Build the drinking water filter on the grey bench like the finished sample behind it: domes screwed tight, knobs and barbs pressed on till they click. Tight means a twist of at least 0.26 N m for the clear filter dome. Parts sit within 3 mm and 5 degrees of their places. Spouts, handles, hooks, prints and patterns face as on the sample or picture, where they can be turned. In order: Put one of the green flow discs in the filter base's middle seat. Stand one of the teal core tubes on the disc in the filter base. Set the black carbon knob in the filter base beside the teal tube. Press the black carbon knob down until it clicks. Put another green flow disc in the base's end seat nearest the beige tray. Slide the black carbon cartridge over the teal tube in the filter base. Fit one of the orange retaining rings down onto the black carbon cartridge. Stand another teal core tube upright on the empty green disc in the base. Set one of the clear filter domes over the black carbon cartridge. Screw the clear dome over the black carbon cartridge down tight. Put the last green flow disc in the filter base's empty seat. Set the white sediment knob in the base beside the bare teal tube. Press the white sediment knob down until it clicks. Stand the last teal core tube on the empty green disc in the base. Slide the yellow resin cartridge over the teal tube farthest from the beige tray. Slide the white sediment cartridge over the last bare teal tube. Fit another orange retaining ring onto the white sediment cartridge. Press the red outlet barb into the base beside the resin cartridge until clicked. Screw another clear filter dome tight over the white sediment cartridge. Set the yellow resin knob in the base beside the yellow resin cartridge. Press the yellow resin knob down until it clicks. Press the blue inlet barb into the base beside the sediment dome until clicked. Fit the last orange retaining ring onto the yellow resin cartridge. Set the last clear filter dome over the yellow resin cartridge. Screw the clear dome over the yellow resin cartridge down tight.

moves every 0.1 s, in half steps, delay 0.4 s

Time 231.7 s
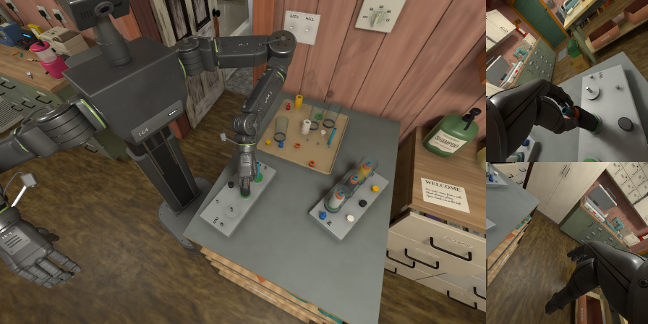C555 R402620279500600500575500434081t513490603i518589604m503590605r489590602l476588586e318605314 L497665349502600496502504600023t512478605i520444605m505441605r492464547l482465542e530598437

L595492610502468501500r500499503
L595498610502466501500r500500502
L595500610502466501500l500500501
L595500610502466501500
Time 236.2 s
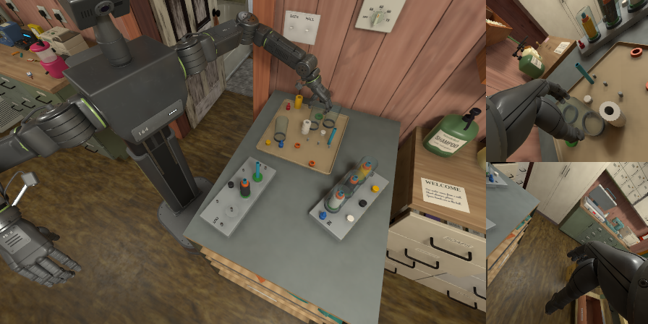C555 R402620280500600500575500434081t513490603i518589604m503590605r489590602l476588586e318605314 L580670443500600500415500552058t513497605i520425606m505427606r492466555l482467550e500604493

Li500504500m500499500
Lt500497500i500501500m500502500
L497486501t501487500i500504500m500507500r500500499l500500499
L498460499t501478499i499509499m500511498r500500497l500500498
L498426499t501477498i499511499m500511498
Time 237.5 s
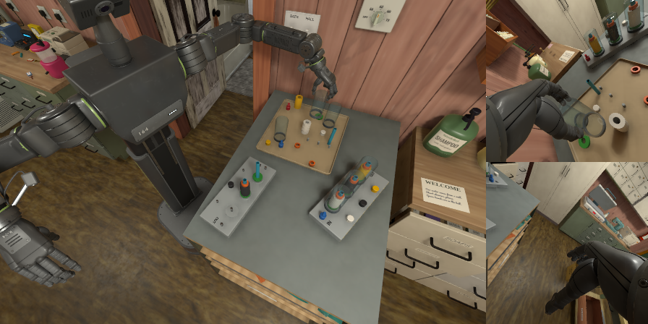C555 R402620280500600500575500434081t513490603i518589604m503590605r489590602l476588586e318605314 L579648442500600500416500555050t513495605i520432605m505432605r492466551l483467546e497605495

L407458399499522502500e513496489
L405470395499520502500r500499499l500499499e522494483
L404480392499520502500
L404486392499520502500
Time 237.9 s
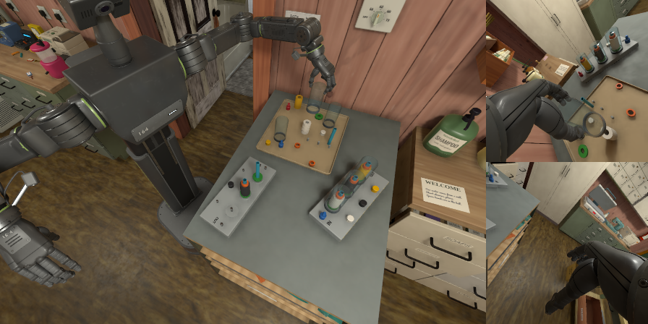C555 R402620280500600500575500434081t513490603i518589604m503590605r489590602l476588586e318605314 L569633430501600500423500564050t513495605i520433605m505432605r492467549l482467544e497604495

L403490391499522502500
L403494391499522502500r500499499l500499499
L402496393499522502500
L402498393499522502500
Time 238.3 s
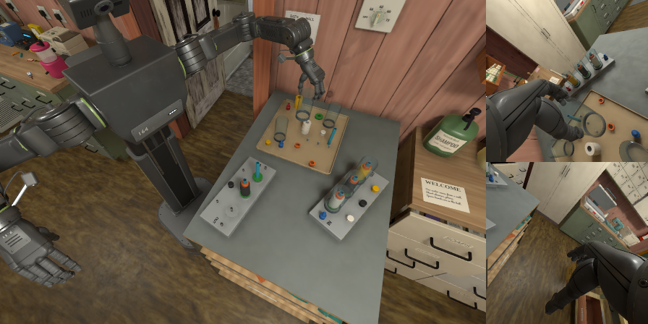C555 R402620280500600500575500434081t513490603i518589604m503590605r489590602l476588586e318605314 L554628414501600500431500572050t513495605i520433605m505432605r492466548l482466544e500603493

L402498393499522502500
L402498393499520502500
L402496393499520502500e560450410
L403496394499520502500
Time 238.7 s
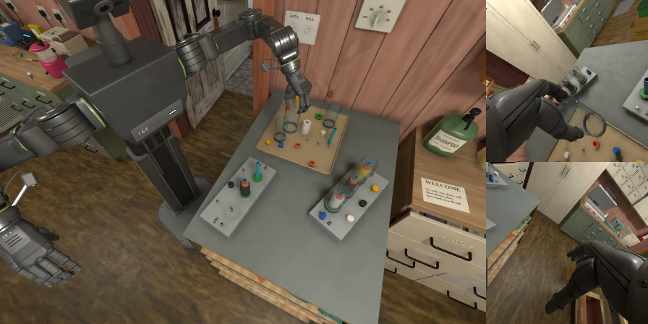C555 R402620280500600500575500434081t513490603i518589604m503590605r489590602l476588586e318605314 L539627396501600500439500579050t513495605i520433605m505432605r492465547l482465543e507598488

L403496394499522502500
L402498395499522502500
L402498395499522502500
L406502398497520501500e530458366
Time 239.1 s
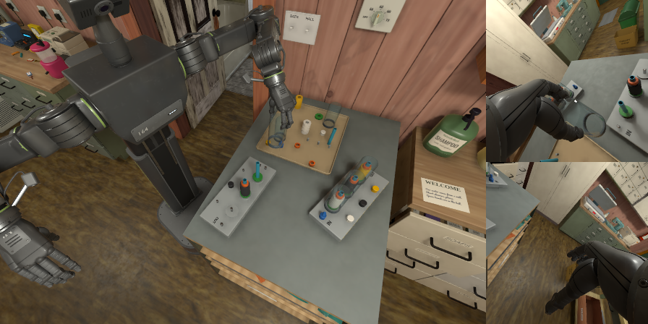C555 R402620280500600500575500434081t513490603i518589604m503590605r489590602l476588586e318605314 L524626379500600500449500586050t513495605i520433605m505432605r492465547l482465543e516592476

L408512401499520502500e522466365
L424524418497518501500e513480386
L447538444
L471538471497508501500
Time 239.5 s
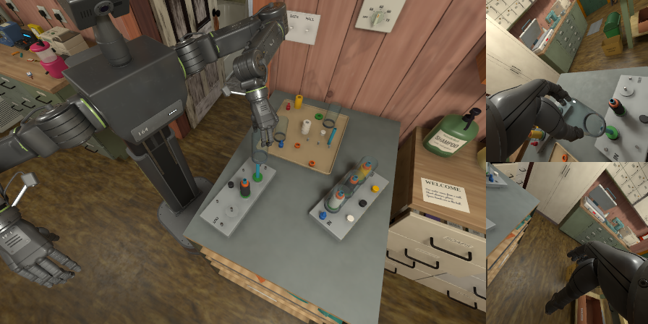C555 R402620279500600500575500434081t513490603i518589604m503590605r489590602l476588586e318605314 L509626362500600501459499591050t513495605i520433605m505432605r492465547l482465543e525584457

L487526490
L496512500
hold
L498500503500500500500
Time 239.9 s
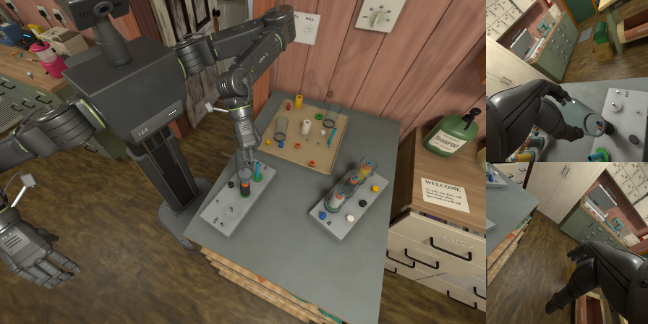C555 R402620279500600500575500434081t513490603i518589604m503590605r489590602l476588586e318605314 L498630349500600500467500594050t513495605i520433605m505432605r492465547l482465543e528580438

hold
hold
hold
L501498503
hold
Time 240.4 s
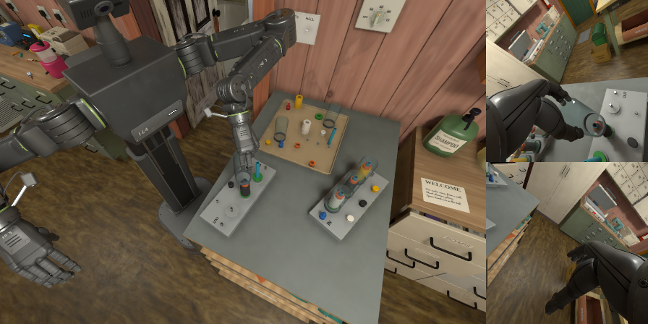C555 R402620279500600500575500434081t513490603i518589604m503590605r489590602l476588586e318605314 L497633348500600500468500595050t513495605i520433605m505432605r492465547l482465543e528581435

hold
hold
L500498504
hold
L501498506
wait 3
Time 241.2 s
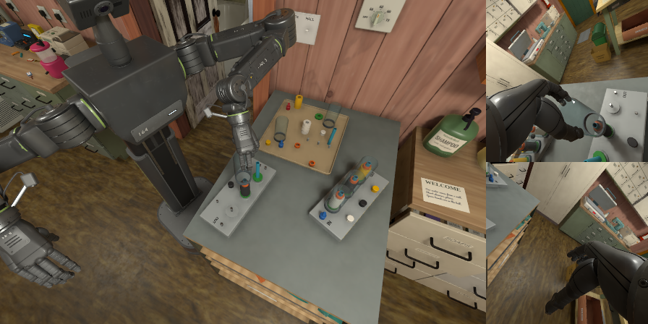C555 R402620279500600500575500434081t513490603i518589604m503590605r489590602l476588586e318605314 L497633348500600500468500595050t513495605i520433605m505432605r492465547l482465543e528581435

L500516500501500498500
L501534498
L501558498
L502574501501500498500
L500590504
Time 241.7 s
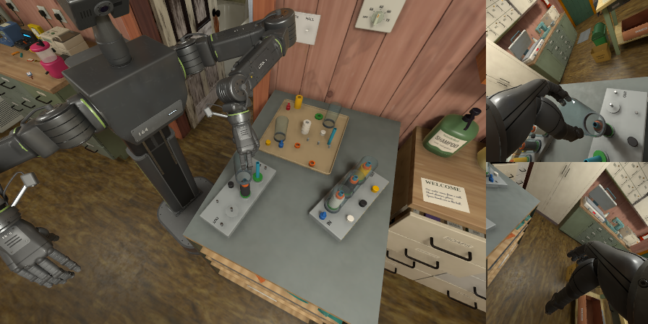C555 R402620279500600500575500434081t513490603i518589604m503590605r489590602l476588586e318605314 L497633348500600500468500595050t513495605i520433605m505432605r492465547l482465543e528581436

L500596504e507550485
L498596503e504550482
L498588503e504548486
L498570503e504538490
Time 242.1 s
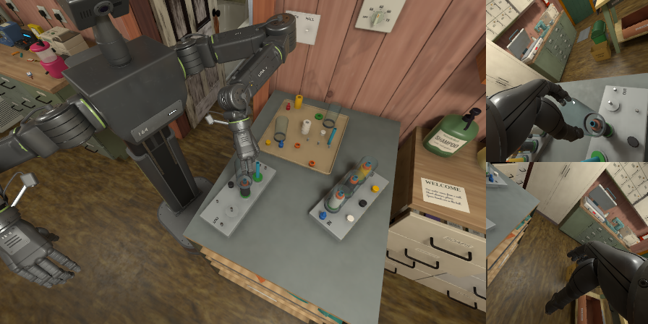C555 R402620279500600500575500434081t513490603i518589604m503590605r489590602l476588586e318605314 L497640347501600501468499595050t513495605i520433605m505432605r492465547l482465543e529585434

L500550504498506499500
L500530504500532500500
L498514503500562500500
L500504504502584501500
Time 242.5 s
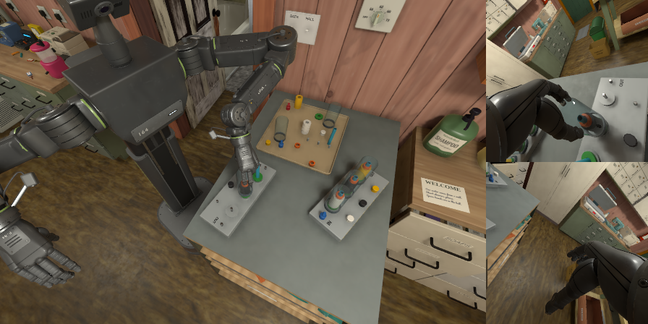C555 R402620279500600500575500434081t513490603i518589604m503590605r489590602l476588586e318605314 L497656348501600501468499595050t513495605i520433605m505432605r492465547l482465543e530593431

L500504504501596503500
L502502504501598503500
L503502502499594502500
L503502502497568501500e497480482
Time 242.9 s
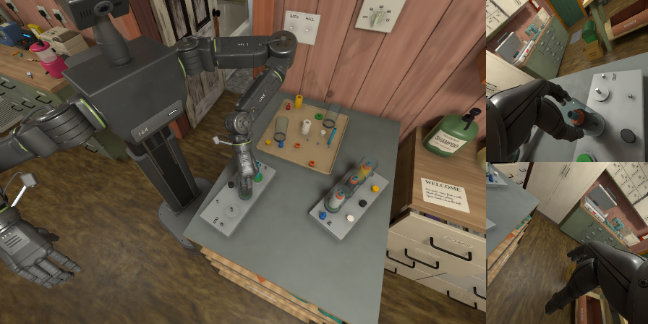C555 R402620279500600500575500434081t513490603i518589604m503590605r489590602l476588586e318605314 L497662348502600501482499598050t513494605i520432605m505432605r492465547l482465543e530596432

hold
hold
L502502501
hold
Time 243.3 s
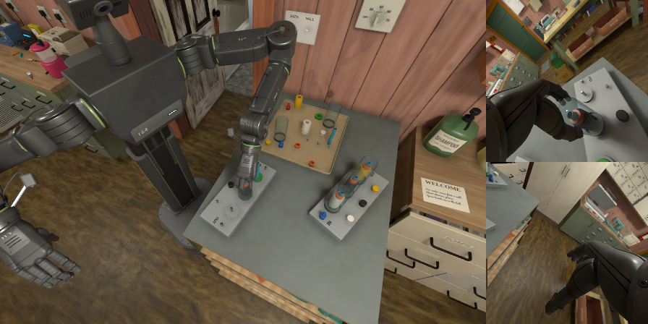C555 R402620279500600500575500434081t513490603i518589604m503590605r489590602l476588586e318605314 L497662348501600502534498594050t513494605i520432605m505431605r492465547l482465543e530589433

hold
L503500502t499488499i499506499m500505499
Lt500499500i500499500m500500501
Lt500501500m500499500
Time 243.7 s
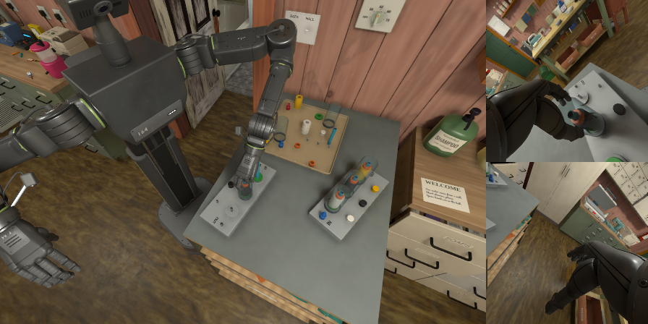C555 R402620279500600500575500434081t513490603i518589604m503590605r489590602l476588586e318605314 L497662348501600500549499587050t514494605i520432605m505432605r492465547l482465543e529588432

L501494503t500501500i500499500m500498500
L501472506490500501500t499502500i500498500
L500450504481500500500t499502500i500498500m500498500
L491448492472500499500t499505500i499492500m500493500r500501503l500501503
L482462480471498498500t499503500i499493500
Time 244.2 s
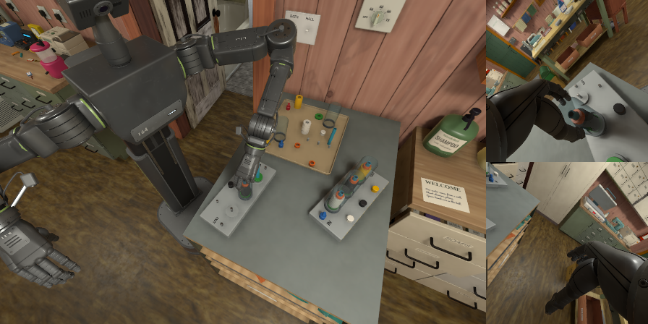C555 R402620279500600500575500434081t513490603i518589604m503590605r489590602l476588586e318605314 L497662348501600500549499587053t515496605i521430605m506430605r492465547l482465543e530588432

L482484480471498498500t499500500i499495500r500501506l501502505
L489500487472496497500i500499500l500500503
L511506486480488497500l500500502
L529504480488476497500r500500502l500500501
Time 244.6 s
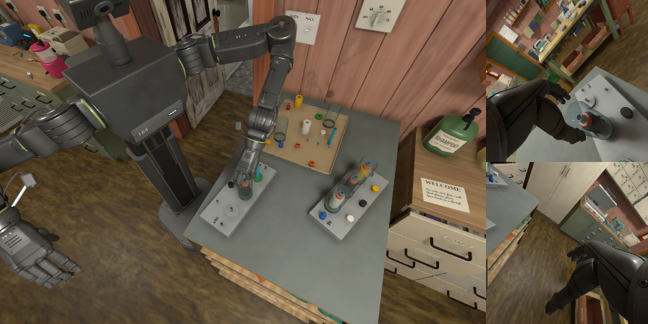C555 R402620279500600500575500434081t513490603i518589604m503590605r489590602l476588586e318605314 L497656347501600490549508587062t514500605i520425605m506425605r492466549l482465544e529587436

L531506465496468500500r500500502l500500501
L520506451497464501500l500500501
L502508447499462502500t499498500l500500501
L484508453497462501500l501501501
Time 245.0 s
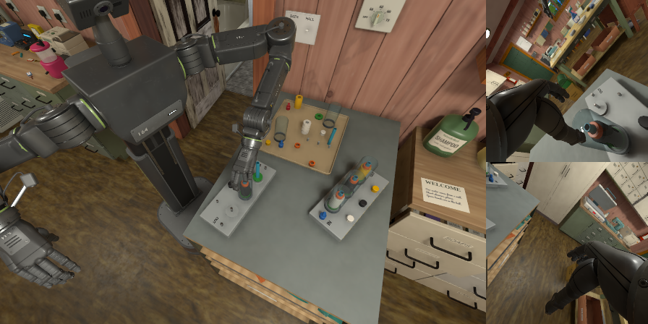C555 R402620279500600500575500434081t513490603i518589604m503590605r489590602l476588586e318605314 L496655343504597477546518587066t513500604i520422605m506423605r492466553l482466548e529589438

L469506470497462501500
L460506489497462501500t503496501
L460504511497460501500t505496501
L467504531497460501500t506497501e499536494
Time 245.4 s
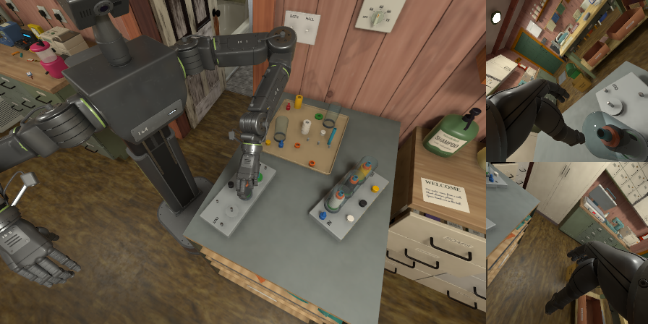C555 R402620279500600500575500434081t513490603i518589604m503590605r489590602l476588586e318605314 L499655336509597478529518594066t511501604i520422605m506423605r492466555l482466549e530594434

L483504546496460500500t507499501
L502504555496462500500t507501501
L523504554497462501500t507502500
L542506549500462500500t506504500
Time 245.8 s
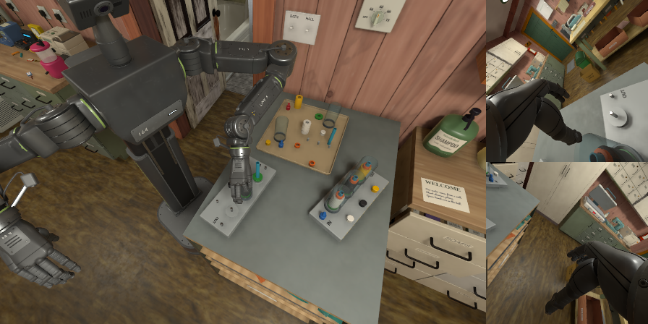C555 R402620279500600500575500434081t513490603i518589604m503590605r489590602l476588586e318605314 L493655334513597481509518598062t508497604i520422605m506423605r492466555l482467550e530602428

L556506535500460500500t505506499
L565508516500462500500t502507499
L562508494500472500500t499506499e500498500
L552508476t496504500
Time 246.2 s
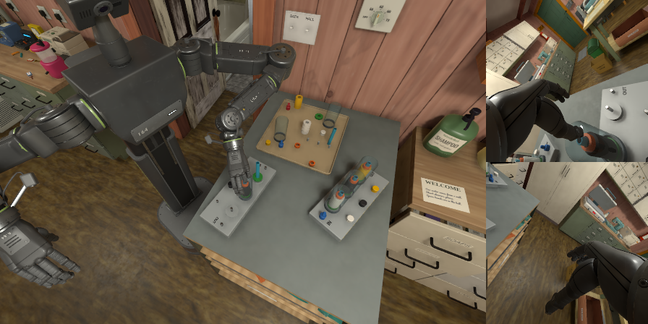C555 R402620279500600500575500434081t513490603i518589604m503590605r489590602l476588586e318605314 L494655342517597482488520597058t514493605i520422605m506423605r492466555l482467550e530606431

L532508459t496501500
L514508450t497499501
L491508450t498497501
L472506457t500495501
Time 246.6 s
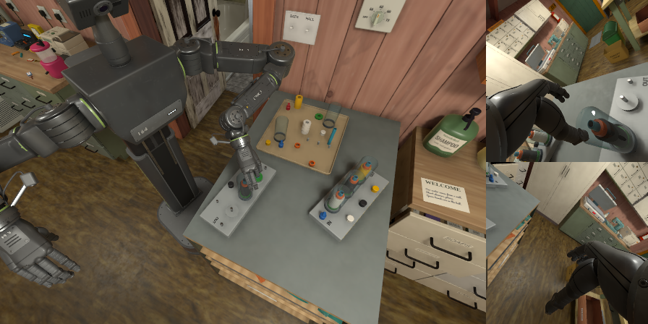C555 R402620280500600500575500434081t513490603i518589604m503590605r489590602l476588586e318605314 L503655344519597486470520593067t517502604i520422605m506423605r492466555l482467550e530607435

L456506476t503493501
L449506492t506493501
L447506514t507495501
L454506533t507497501e497508493
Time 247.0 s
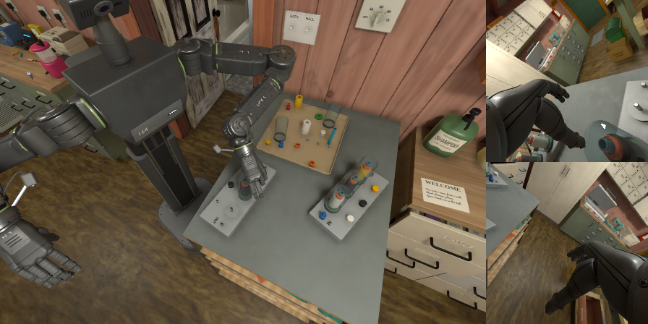C555 R402620279500600500575500434081t513490603i518589604m503590605r489590602l476588586e318605314 L505656336520597487469519593070t509505604i520422605m506423605r492466555l482467550e530606429

L469506547t508498501
L488506554t508500500
L509506555t508502500
L528506550t507504500
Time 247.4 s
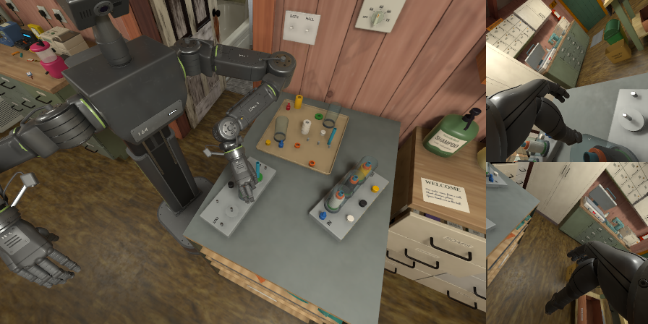C555 R402620279500600500575500434081t513490603i518589604m503590605r489590602l476588586e318605314 L497656334520597486469520593063t508498604i520422605m506423605r492466555l482467550e529608422

L545506534t505507500
L553508516t502508500
L554508493t498507499
L548510475t495505499
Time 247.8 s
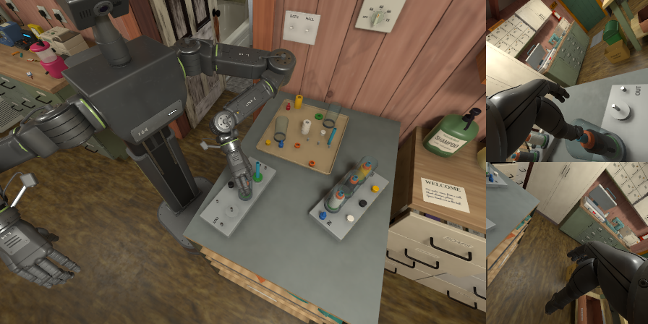C555 R402620279500600500575500434081t513490603i518589604m503590605r489590602l476588586e318605314 L496656342520597486469520593057t515492605i520422605m506423605r492466555l482467550e529608426

L534510460t495502500
L516508451t495498500e498502457
L493508451t497497501e499502448
L474508458t499495501
